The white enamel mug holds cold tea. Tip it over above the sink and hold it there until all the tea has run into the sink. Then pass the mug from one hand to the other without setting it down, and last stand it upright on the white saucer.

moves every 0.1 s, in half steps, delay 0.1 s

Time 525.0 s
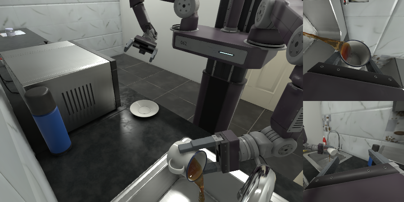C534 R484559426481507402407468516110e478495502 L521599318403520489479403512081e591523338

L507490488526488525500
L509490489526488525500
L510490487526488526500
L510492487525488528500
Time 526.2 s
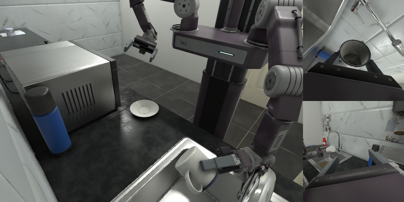C534 R484559426481507402407468516110e478495502 L527597310409477467535413465081e593550347

hold
hold
hold
hold
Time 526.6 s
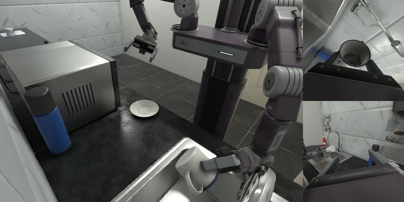C534 R484559426481507402407468516110e478495502 L527597310409476466536414464081e593551347

hold
hold
hold
L501498503
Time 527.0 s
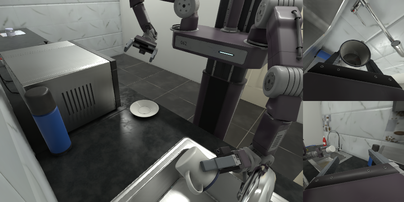C534 R484559426481507402407468516110e478495502 L527597310409476466536414464081e593551347

hold
hold
hold
L500498500
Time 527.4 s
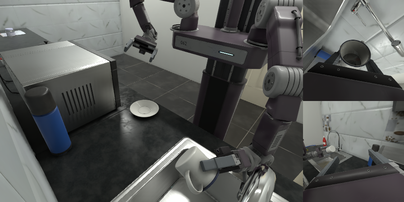C534 R484559426481507402407468516110e478495502 L527597310409476466536414464081e593551347

hold
hold
hold
hold
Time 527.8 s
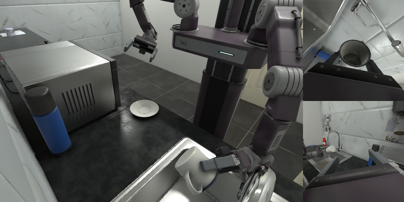C534 R484559426481507402407468516110e478495502 L527597310409476466536414464081e592551347

R501504503503500499460 L479494517493506497500
R500512504503498499500 L455492533484514491500
R499516506505496498500 L439490545477520488500
R498518506505496498500 L433490549472522488500
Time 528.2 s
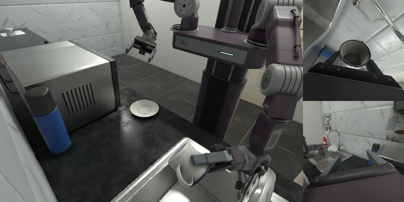C534 R484561427482508402406468514081e478495502 L520596314406478474530410469081e590550347

R498520506505498498500 L433490554472524488500
R498522506508498497500 L436490557472524490500
R497522507508496497500 L441490560470524489500
R497522507508496497500 L446490559469522491500
